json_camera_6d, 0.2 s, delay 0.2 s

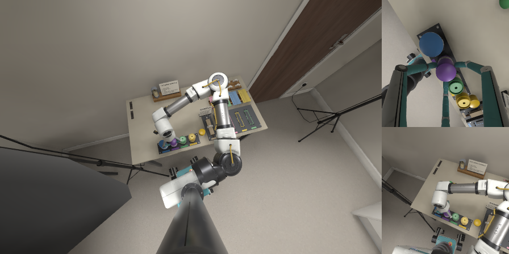R -137 106 944, 1 34 94, 65 -71 25, 53, tips 0 -31 198, 28 19 199, -29 18 199. Camera 1016, 0 -36 -93
{"arm": {"position": [-0.137, 0.106, 0.944], "rotation": [-0.758, -0.609, 0.234, 0.652, -0.714, 0.254], "gripper": 0.053, "thumb": [0.000, -0.031, 0.198], "index": [0.028, 0.019, 0.199], "middle": [-0.029, 0.018, 0.199]}}

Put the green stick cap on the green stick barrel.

{"arm": {"position": [-0.137, 0.106, 0.944], "rotation": [-0.758, -0.609, 0.234, 0.652, -0.714, 0.254], "gripper": 0.067, "thumb": [0.000, -0.041, 0.199], "index": [0.035, 0.020, 0.200], "middle": [-0.034, 0.020, 0.199]}}
